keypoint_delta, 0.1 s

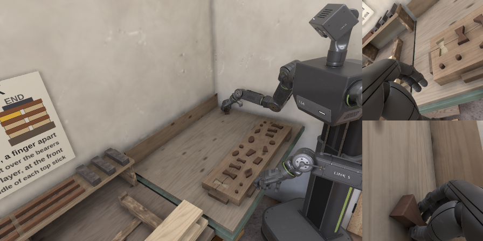R 270 800 1573, 0 90 44, -100 0 -1, 13, tips 13 26 105, 20 50 106, 5 52 105, -8 34 55, -18 33 49. L 265 682 629, -4 100 2, 94 5 -33, 50, tips 13 -8 104, 20 -70 105, 6 -71 106, -8 -34 55, -18 -33 50. Base. Camera 837, -5 47 88, 99 11 0

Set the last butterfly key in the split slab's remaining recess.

R500499500488500500513500500t502518494i498491497m500494497r500500497l501500499 L500500500504500498496500501t499499500i500500500m500501500r500500500l500500500 B500500500
